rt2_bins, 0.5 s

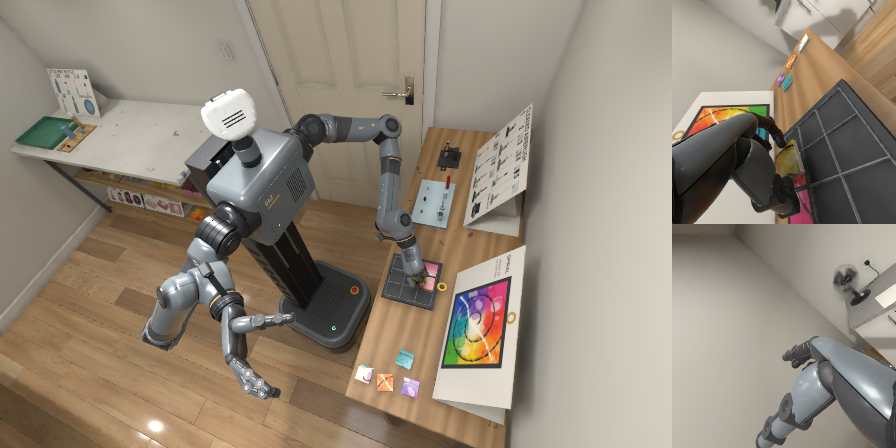R 461 -399 564, 96 28 -3, 28 -96 -7, 96, tips 17 -13 122, 29 106 123, 6 107 125, -18 107 121. L 541 61 50, 40 12 -91, -45 89 -8, 25, tips 17 -18 108, 26 -74 109, 6 -45 64, -14 -42 56. Base. Camera 709 -417 1120, -42 42 -81, 85 49 -19

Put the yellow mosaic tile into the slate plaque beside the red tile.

0 128 128 128 128 128 128 0 128 128 128 128 128 128 128 128 128 128 128 128 114 91 119 128 128 97 228 128 128 128 128 128 128 128 128 128 128 128 128 128 128 128
